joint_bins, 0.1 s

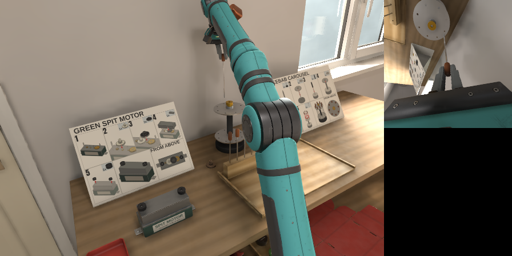R joints 10 23 43 -13 94 32, 877 -189 420, 28 -28 -92, 70 71 -1, 14. Base. Camera -115 295 651, 85 -27 -46, -34 -94 -8

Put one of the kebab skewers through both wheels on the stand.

128 128 130 128 127 128 0 128 128 128
